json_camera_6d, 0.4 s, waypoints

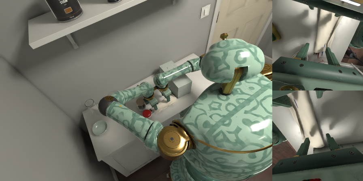R 214 48 1072, 30 55 78, -45 -64 62, 56. L 122 103 1052, 30 54 79, 47 64 -62, 56. Base. Camera 936, -19 -61 -77
{"right": {"position": [0.214, 0.048, 1.072], "rotation": [-0.839, 0.542, -0.058, -0.454, -0.637, 0.623], "gripper": 0.056}, "left": {"position": [0.122, 0.103, 1.052], "rotation": [0.833, -0.550, 0.062, 0.465, 0.635, -0.616], "gripper": 0.056}, "base": [0.000, 0.000, 0.000]}

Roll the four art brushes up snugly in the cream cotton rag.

{"right": {"position": [0.220, 0.061, 1.083], "rotation": [-0.838, 0.542, -0.057, -0.455, -0.637, 0.622], "gripper": 0.056}, "left": {"position": [0.127, 0.117, 1.063], "rotation": [0.833, -0.549, 0.062, 0.466, 0.637, -0.615], "gripper": 0.056}, "base": [0.000, 0.000, 0.000]}
